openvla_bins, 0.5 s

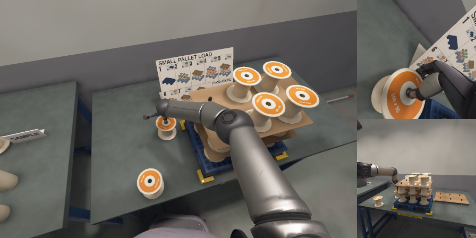R -61 -2 816, 2 65 76, -2 -76 65, 31, tips 13 14 104, 17 61 105, 4 55 105, -10 56 102. Base. Camera 757, 0 -57 -82

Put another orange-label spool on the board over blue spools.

128 128 128 128 128 128 62 128 136 127 128 124 127 128 126 128 128 127 128 128 128 128
